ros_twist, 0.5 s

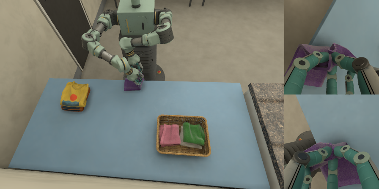R 521 46 912, -14 37 -92, 53 -76 -38, 4, tips 0 -7 146, 8 6 147, -10 8 144. L 439 40 912, 33 37 -87, 32 82 47, 4, tips 0 6 147, 8 -8 148, -11 -6 147. Base. Camera 1155 174 1835, -49 -10 -87, -7 99 -7

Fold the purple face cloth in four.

right_twist: {linear: {x: 0.000, y: -0.036, z: -0.011}, angular: {x: 0.07, y: 0.00, z: 0.00}}
right_gripper: {position: 0.041}
right_thumb: {thumb_x: 0.000, thumb_y: 0.000, thumb_z: 0.000}
right_index: {index_x: 0.000, index_y: 0.000, index_z: 0.000}
right_middle: {middle_x: 0.000, middle_y: 0.000, middle_z: 0.000}
left_twist: {linear: {x: -0.001, y: -0.037, z: -0.010}, angular: {x: 0.07, y: -0.01, z: 0.01}}
left_gripper: {position: 0.045}
left_thumb: {thumb_x: 0.000, thumb_y: 0.000, thumb_z: 0.000}
left_index: {index_x: 0.000, index_y: 0.000, index_z: 0.000}
left_middle: {middle_x: 0.000, middle_y: 0.000, middle_z: 0.000}
cmd_vel: {linear: {x: 0.000, y: 0.000}, angular: {z: 0.000}}
